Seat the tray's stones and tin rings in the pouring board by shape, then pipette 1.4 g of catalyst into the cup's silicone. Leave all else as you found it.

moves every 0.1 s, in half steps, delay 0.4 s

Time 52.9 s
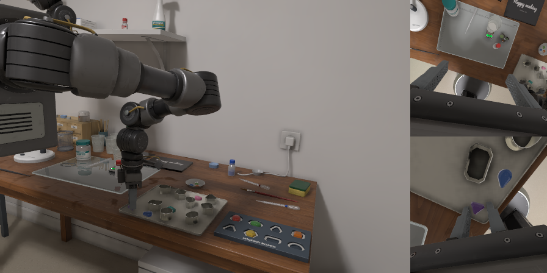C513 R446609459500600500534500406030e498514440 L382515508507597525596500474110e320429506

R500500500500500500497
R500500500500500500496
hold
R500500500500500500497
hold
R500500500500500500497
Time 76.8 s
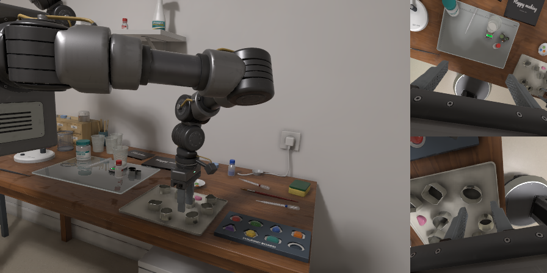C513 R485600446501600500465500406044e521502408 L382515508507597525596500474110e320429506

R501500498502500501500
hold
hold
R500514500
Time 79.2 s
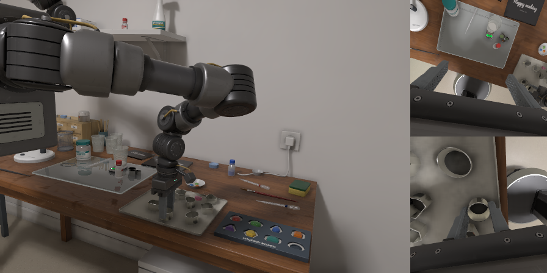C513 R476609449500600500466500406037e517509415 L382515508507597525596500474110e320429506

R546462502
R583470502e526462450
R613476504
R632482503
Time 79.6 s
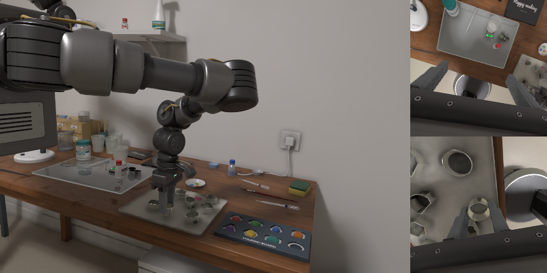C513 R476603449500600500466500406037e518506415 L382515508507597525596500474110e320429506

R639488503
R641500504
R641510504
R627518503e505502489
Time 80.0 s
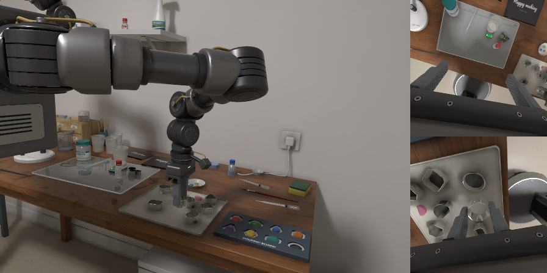C513 R492597449500600500466500406037e523498403 L382515508507597525596500473110e320430505

R605522501
R571518503
R535512500
hold
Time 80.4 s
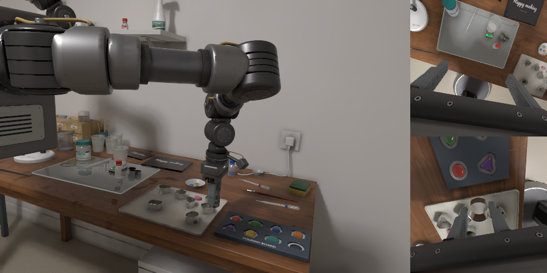C513 R518597450499600500466500406037e525498397 L382515508507597525596500474110e320430506

hold
hold
R499516502
R499530502
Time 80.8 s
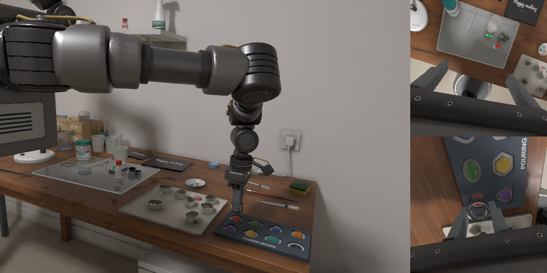C513 R531600450500600500466500406037e525499397 L382515508507597525596500474110e320429506

R499538502
R500530500
R500522500
R498514499
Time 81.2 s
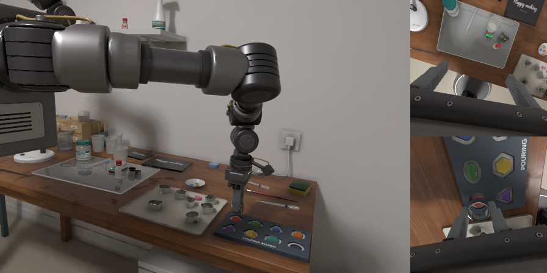C513 R530600450500600500466500406037e525499397 L382515508507597525596500474110e320429506

hold
hold
hold
R500500500500500500507
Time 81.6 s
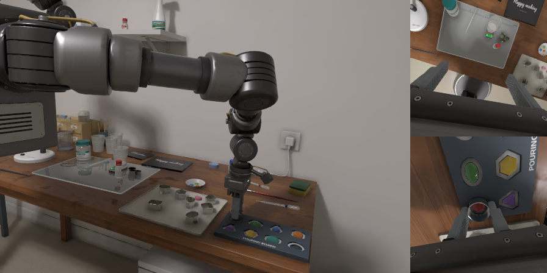C513 R530607450500600500466500406037e524504399 L382515508507597525596500474110e320429506

hold
hold
hold
R500498500
R500492500
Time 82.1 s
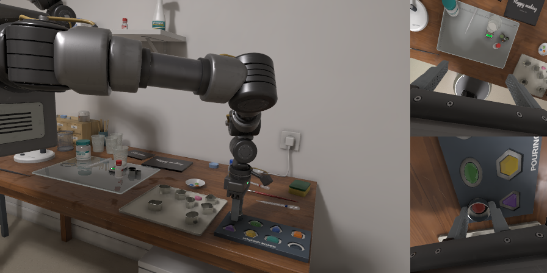C513 R530607450500600500466500406037e524504399 L382515508507597525596500474110e320429506

R500482500
R500472500
R496468502
R484472518500492500500
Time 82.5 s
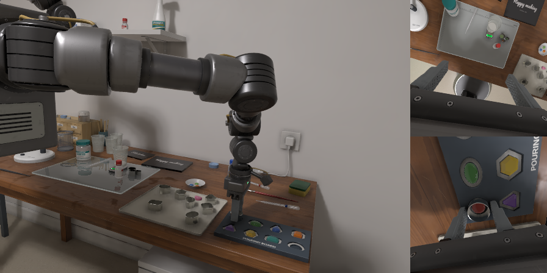C513 R530607450500600500466500406044e524504399 L382515508507597525596500474110e320429506

R469476542500484500500
R450482570500474500500
R438486589500466500500e468488586
R432498599500462500500
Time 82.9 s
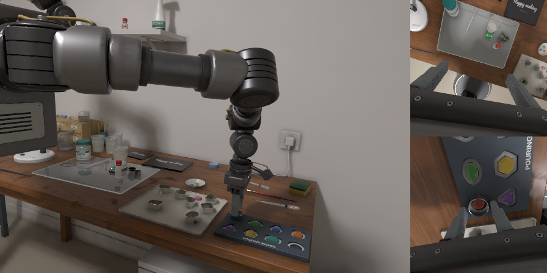C513 R530602451500600500467500406044e525501399 L382515508507597525596500474110e320429506

R433506597500462500500
R442514579500468500500
R456516560500476500500
R478512531
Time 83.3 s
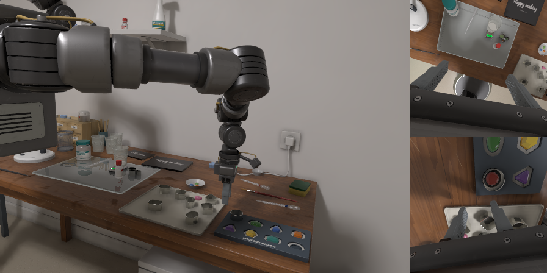C513 R519599466500600500487500401044e519499413 L382515508507597525596500474110e320430506

hold
R500500500
hold
hold
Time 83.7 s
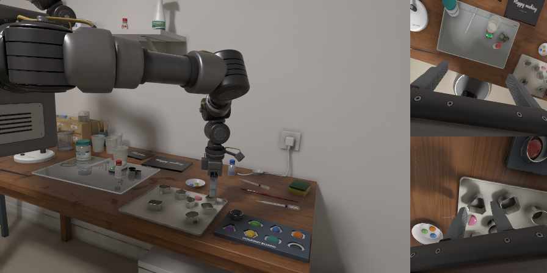C513 R510602479500600500503500400044e512501426 L382515508507597525596500474110e320430506

R500514500500498500500
R501528498
R499538497
R500532500
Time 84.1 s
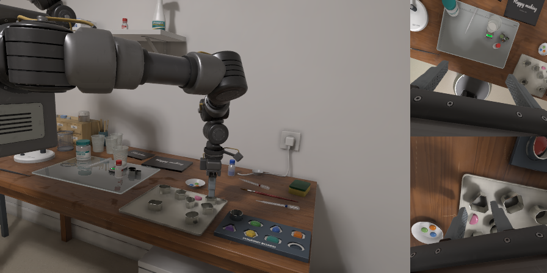C513 R510602479500600500503500400044e512501426 L382515508507597525596500474110e320430506

R498520499
hold
hold
R500500500500500500497
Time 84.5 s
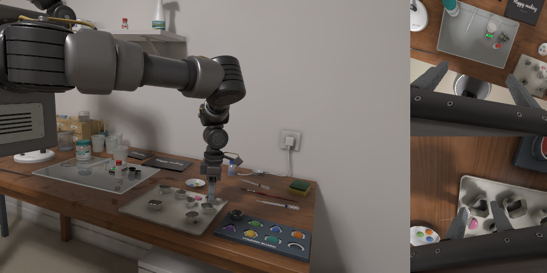C513 R510608478500600500504500400044e511505426 L382515508507597525596500474110e320430506

R500500500
hold
R500500500500500500497
hold
R500498500500500500497
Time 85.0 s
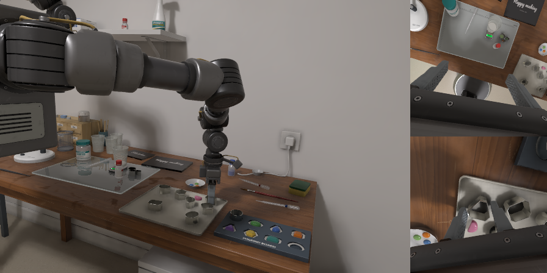C513 R510609478500600500504500400044e511506427 L382515508507597525596500474110e320430506

hold
R498500499500500500497
R500500500
hold
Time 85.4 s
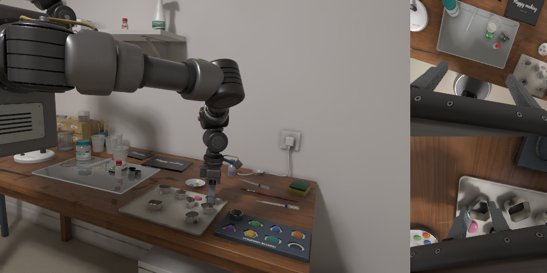C513 R510609478500600500504500400036e511506427 L382515508507597525596500474110e320430506

R500498500
R500486500
R500474500
R500458500
R500454496
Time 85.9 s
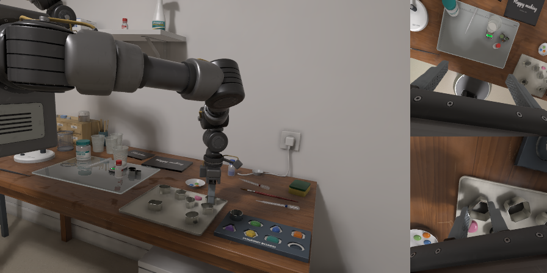C513 R510609478500600500504500400035e511506427 L382515508507597525596500474110e320430506

R506458478500506500500
R517468454500514500500e531474453
R526476422500522500500e545474427
R535478402500528500500
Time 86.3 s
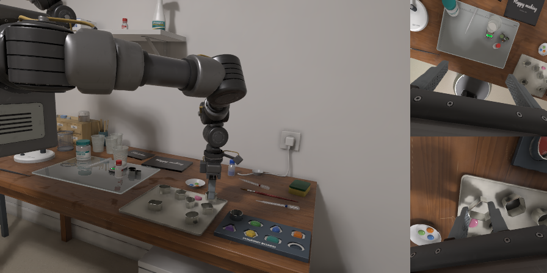C513 R510602478500600500504500400035e512502425 L382515508507597525596500474110e320430506

R537486389500532500500
R538494388500534500500
R537506386499534502500
R535516393499532502500
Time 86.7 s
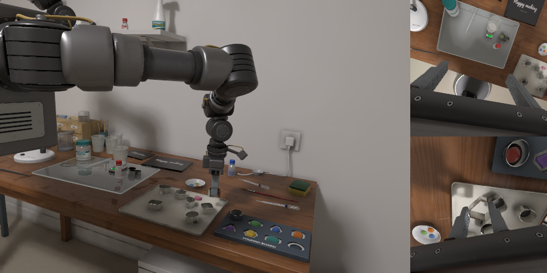C513 R515597466500600500492500400035e519497413 L382515508507597525596500474110e320430506

R531518411499526502500
R522518434500518500500
R513510463500510500500
hold
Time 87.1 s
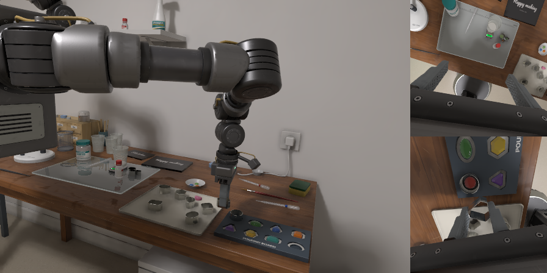C513 R521597448500600500473500404035e525497397 L382515508507597525596500474110e320430506

hold
hold
R500500500
R501510498
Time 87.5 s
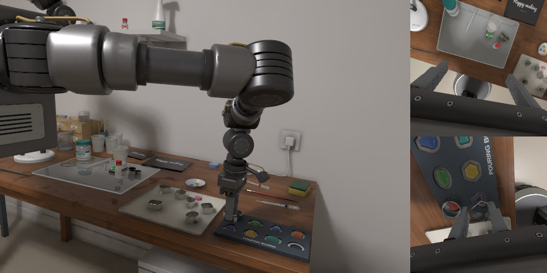C513 R525600436500600500462500407035e528499384 L382515508507597525596500474110e320430506

R500526500
R500536500e498514518
R501534503
R502524501
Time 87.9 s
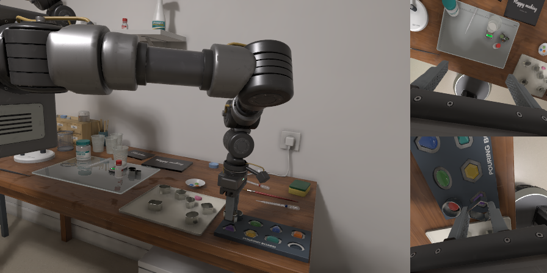C513 R525600436500600500462500407035e528499384 L382515508507597525596500474110e320430506

R500518500
R500510500
hold
hold
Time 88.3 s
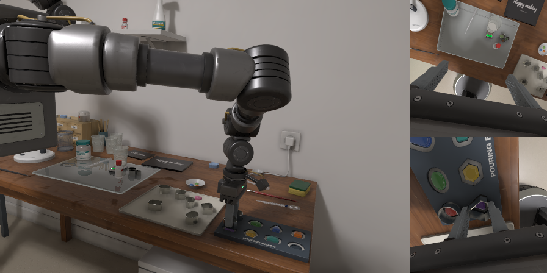C513 R525606436500600500462500407035e527502386 L382515508507597525596500474110e320429506

R500502500500500500507
hold
hold
hold
R498496499
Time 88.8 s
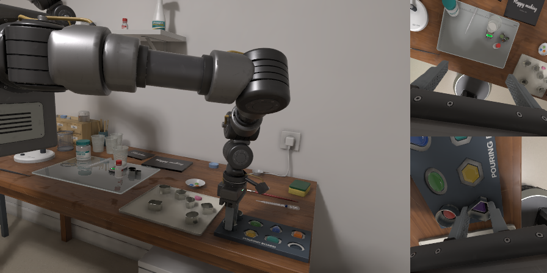C513 R525607436500600500462500407035e527503386 L382515508507597525596500474110e320429506

R498490499
R500482500
R500472500
R498468503500498500500
R487470518500488500500
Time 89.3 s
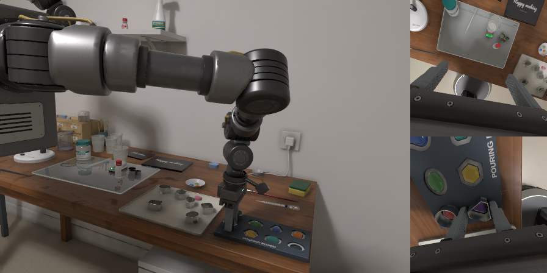C513 R525607436500600500462500407042e527502386 L382515508507597525596500474110e320429506

R474480535500474500500
R458484561500456500500
R446490577498442499500
R439496587500436500500
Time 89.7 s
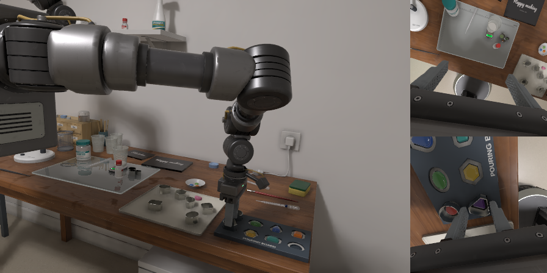C513 R525603436500600500463500407042e528500385 L382515508507597525596500474110e320429506

R439506584500438500500e471498597
R448512569500448500500e470500583
R461514551500462500500
R481508528500480500500
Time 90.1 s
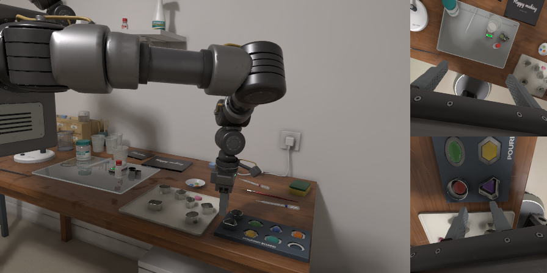C513 R517600448500600500492500400042e525498399 L382515508507597525596500474110e320429506

R493504512
hold
hold
hold
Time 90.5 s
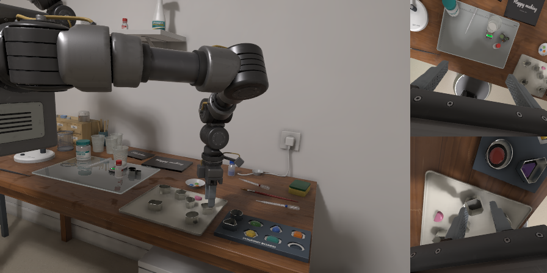C513 R508601460500600499522499402042e520499410 L382515508507597525596500474110e320429506

R500514500502498501500
R500530500
R501538498500498500500
R501532498
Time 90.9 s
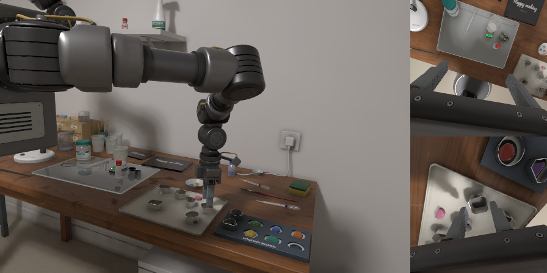C513 R507602461500600499524499403042e520499412 L382515508507597525596500474110e320429506

hold
R498506499
hold
hold
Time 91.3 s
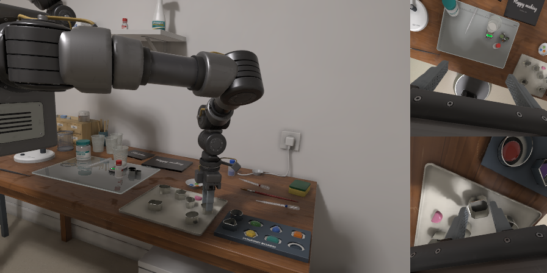C513 R507608461500600500526500403042e519503413 L382515508507597525596500474110e320429506

hold
R500500500500500500497
hold
R500500500500500500497
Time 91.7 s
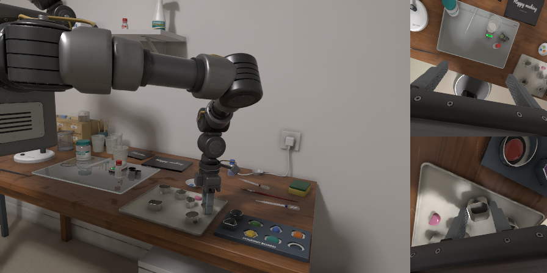C513 R507609461500600500526500403042e519503413 L382515508507597525596500474110e320429506

hold
R501500498500500500497
hold
R500500500500500500497
R500500500
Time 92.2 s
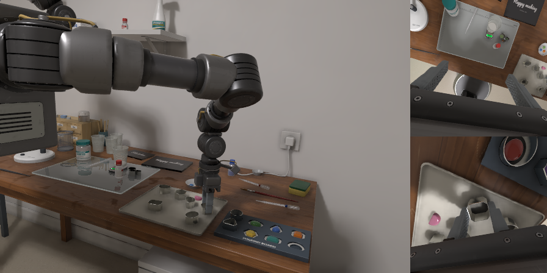C513 R507609461500600500526500403036e519503413 L382515508507597525596500474110e320429506

R500494500
R500480500
R500464500
R500454500
R512456496500504500500
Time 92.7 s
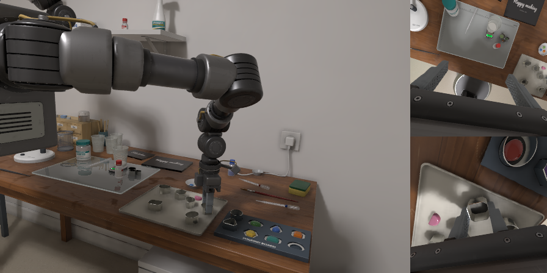C513 R507609461500600500526500403034e519503413 L382515508507597525596500474110e320429506

R534466486500510500500
R566474473500518500500
R593478459500522500500e521480447
R609480452500526500500
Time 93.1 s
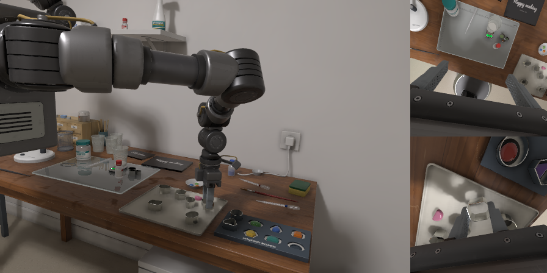C513 R507603461500600500526500403034e520500411 L382515508507597525596500474110e320429506

R615484451500532500500
R615490451500536500500
R616494452500536500500
R616500449500536500500
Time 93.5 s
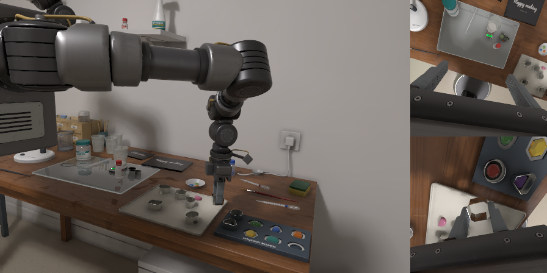C513 R520597456500600500514500401034e524495402 L382515508507597525596500474110e320429506

R616506449498536499500
R615512451499534497500
R615514453499530497500
R603516458501526498500
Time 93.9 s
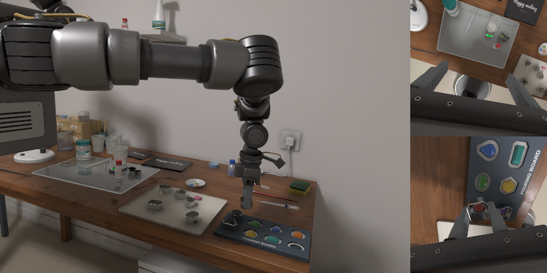C513 R542595446499600500492500400034e526496394 L382515508507597525596500474110e320429506

R585516465500522500500
R554514477500514500500
R528506489499508497500
R508500498499502497500
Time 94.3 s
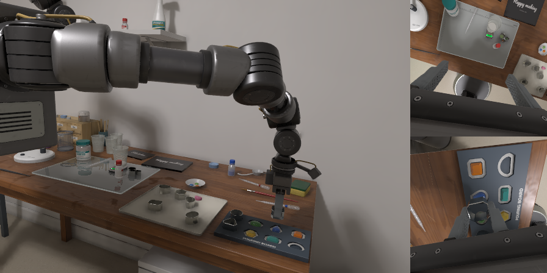C513 R564597437500600500470500404034e525502397 L382515508507597525596500474110e320429506

hold
hold
R498518499
R499534497
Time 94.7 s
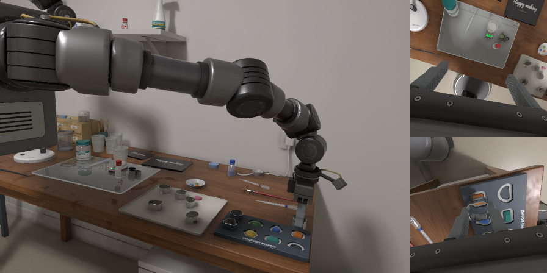C513 R573600433500600500462500407034e523506402 L382515508507597525596500474110e320429506

R499540497
R499532497
R500520500
R500514500
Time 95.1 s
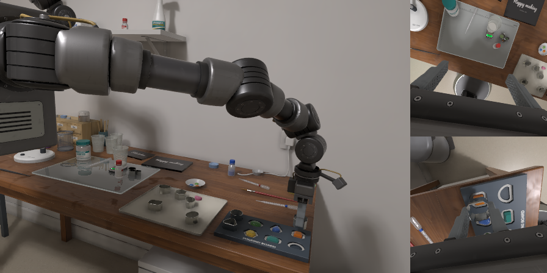C513 R573600433500600500462500407034e523507403 L382515508507597525596500474110e320429506

R500508500
hold
hold
hold
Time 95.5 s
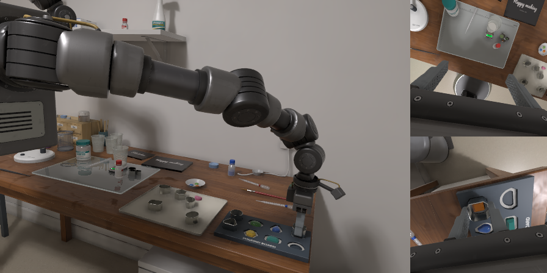C513 R573607432500600500462500407034e522512404 L382515508507597525596500474110e320429506

hold
R500500500500500500510
hold
hold
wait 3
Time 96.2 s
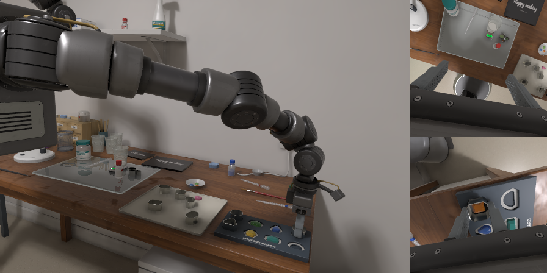C513 R573607432500600500462500407034e521513405 L382515508507597525596500474110e320429506

R500496500
R500488500
R500476500
R498468499
R484470507500502500500
R460478523500504500500
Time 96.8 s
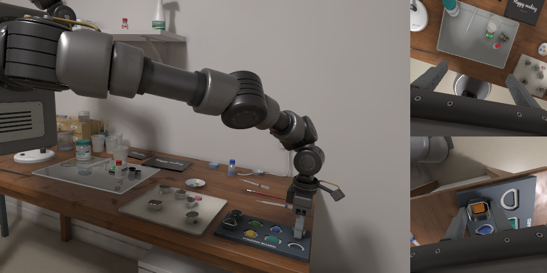C513 R573607432500600500462500407044e521512405 L382515508507597525596500474110e320429506

R430482542500508500500
R404482556500508500500
R388482565500510500500
R382486566500510500500
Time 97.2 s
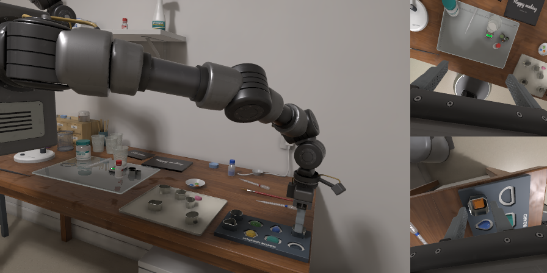C513 R572602433500600500462500408044e524507400 L382515508507597525596500474110e320429506

R381490568499510502500
R381494568501512503500
R381496568501512503500e488500539
R382498566500512500500e483500551
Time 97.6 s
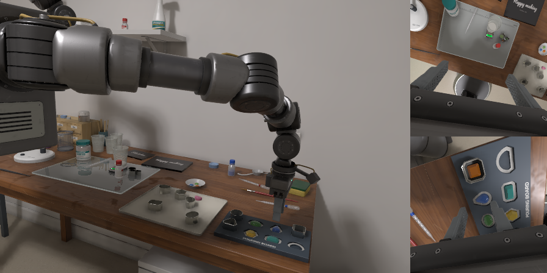C513 R554599444501600500456500410044e525503396 L382515508507597525596500474110e320429506

R382500566499512502500
R381502568499512502500
R382506566499512502500
R383508569500512500500
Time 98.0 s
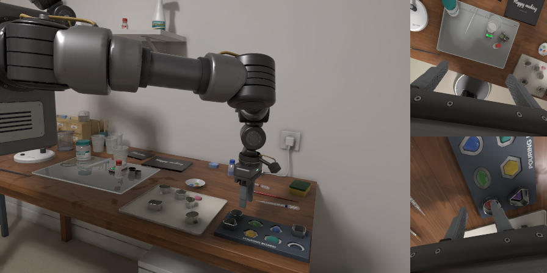C513 R535598455500600500450500413044e524503400 L382515508507597525596500474110e320429506

R383512569500510500500
R381514568502510501500e447516582
R392516561500508500500
R413514550500508500500
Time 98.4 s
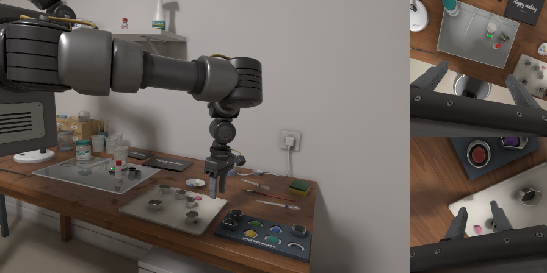C513 R510598469500600499443500418044e517506416 L382515508507597525596500474110e320429506

R442510533500506500500
R472506516
hold
hold
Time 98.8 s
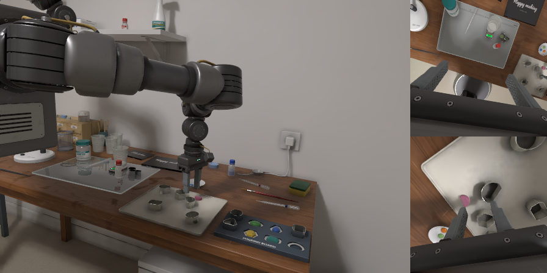C513 R489601482500600500438500422044e507509431 L382515508507597525596500474110e320430506

hold
R498514499
R498528499500498500500
R499536497
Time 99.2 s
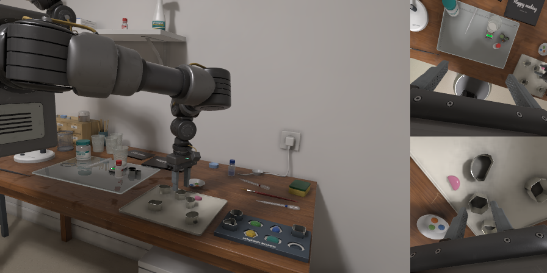C513 R483602485500600500436500423044e505510433 L382515508507597525596500474110e320430506

R502530501
R502520501
hold
hold
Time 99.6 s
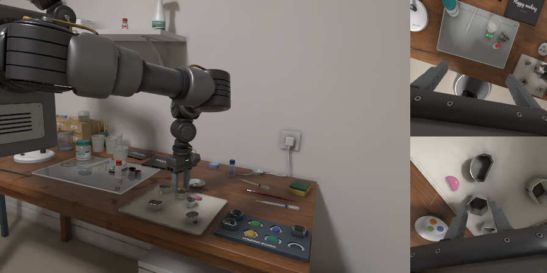C513 R483605484500600500437500423044e504513433 L382515508507597525596500474110e320430506

hold
R500498500500500500497
hold
hold
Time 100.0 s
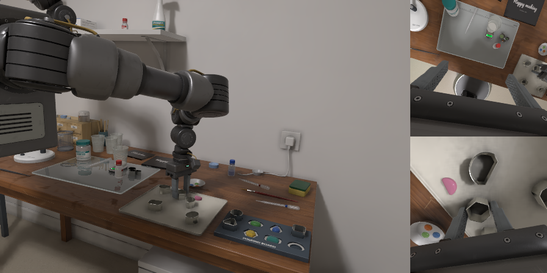C513 R483609485500600500437500422044e504514434 L382515508507597525596500474110e320430506

R500500500500500500497
hold
R501500498500500500497
hold
